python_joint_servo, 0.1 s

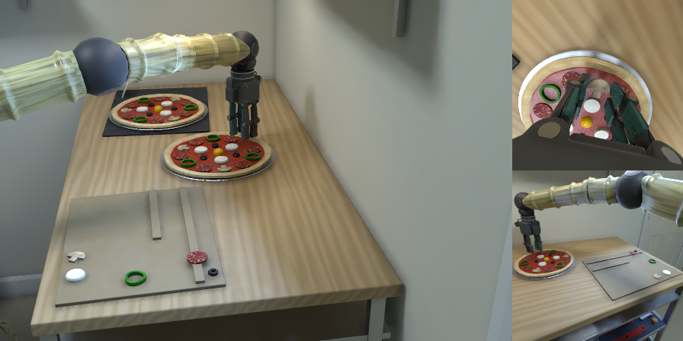R joints 103 -8 64 47 119 80 16, 908 222 56, 0 0 -100, 54 -84 0, 37. Torso joints 565. Camera 685 -1385 715, 14 89 -44, 99 -16 -1
arm.servo_j([1.799, -0.138, 1.122, 0.812, 2.074, 1.392, 0.285])
arm.gripper.move(0.037)
torso.move(0.565)

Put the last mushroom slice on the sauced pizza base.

arm.servo_j([1.791, -0.140, 1.119, 0.810, 2.071, 1.386, 0.284])
